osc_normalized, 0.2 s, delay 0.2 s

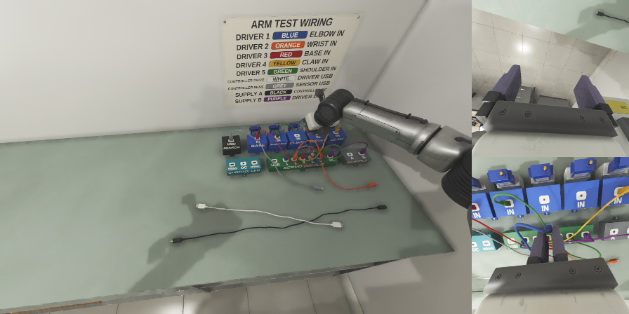R 691 -387 981, 38 -6 -92, 1 -100 7, 11. L 310 365 1218, 0 0 -100, 0 -100 0, 94. Base. Head -10 52. Camera 234 -13 1471, 61 -11 -79, -17 -98 0

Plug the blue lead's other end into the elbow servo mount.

[0.076, 0.005, -0.083, 0.000, 0.000, 0.000, 1.00, 0.000, 0.000, 0.000, 0.000, 0.000, 0.000, -1.00, 0.000, 0.000, 0.000, 0.000, 0.000]
